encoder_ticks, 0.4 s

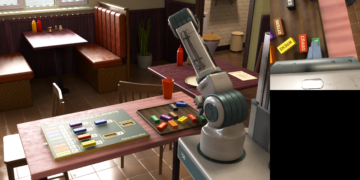R joints 79 48 -42 127 116 41 54, -96 -468 46, 3 -49 -87, -100 -6 0, 0. Torso joints 436. Base. Camera 594 857 748, -24 -90 -37, -97 26 -1
2946,2597,1574,3487,3366,2519,2658,0,436,0,0,2048

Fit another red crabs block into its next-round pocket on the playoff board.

2885,2559,1576,3535,3401,2490,2655,35,436,0,0,2048
